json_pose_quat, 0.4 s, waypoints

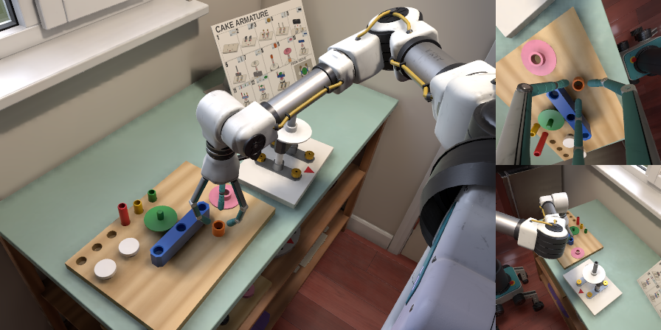R 459 -211 82, 0 0 -100, -53 85 0, 44, tips 0 -29 200, 24 14 199, -24 14 199. Base. Camera 86 277 830, 39 -62 -69, -81 -58 7
{"arm": {"position": [0.459, -0.211, 0.082], "rotation": [0.001, 0.278, -0.961, -0.001], "gripper": 0.044, "thumb": [0.000, -0.029, 0.200], "index": [0.024, 0.014, 0.199], "middle": [-0.024, 0.014, 0.199]}, "base": [0.000, 0.000, 0.000]}

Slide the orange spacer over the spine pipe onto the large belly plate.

{"arm": {"position": [0.459, -0.210, 0.043], "rotation": [0.001, 0.281, -0.960, 0.000]}}
